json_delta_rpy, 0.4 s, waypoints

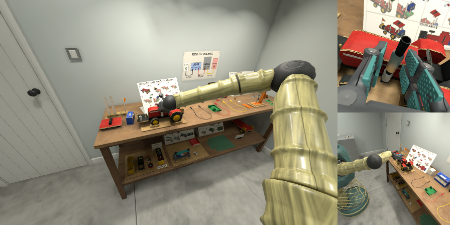R 862 -225 155, 84 -1 -53, -1 -100 1, 34. Base. Head -19 30. Camera 137 -30 549, 81 -28 -51, -33 -95 0

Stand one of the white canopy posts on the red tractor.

{"arm": {"position": {"x": -51.3, "y": 17.8, "z": 29.7}, "rotation": {"roll": 0.1, "pitch": -0.2, "yaw": 0.0}}, "base": {"forward": 0.1, "left": 0.0, "turn_left": 0.0}, "head": {"pan": 0.1, "tilt": 0.0}}
